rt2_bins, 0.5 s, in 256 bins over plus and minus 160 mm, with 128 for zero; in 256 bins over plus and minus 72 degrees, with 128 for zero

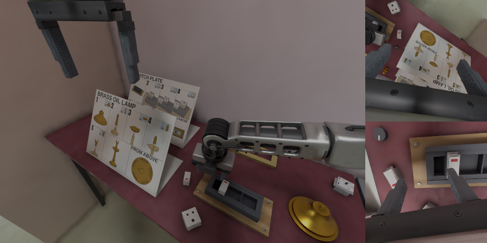R 448 -10 102, 19 -3 -98, -17 -98 0, 68. L 345 208 460, 0 0 -100, 0 100 0, 110. Base. Head 12 36. Camera 125 19 544, 79 17 -59, 21 -98 0

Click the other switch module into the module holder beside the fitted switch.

0 134 162 124 133 149 41 98 128 128 128 128 128 128 0 128 128 128 128 128
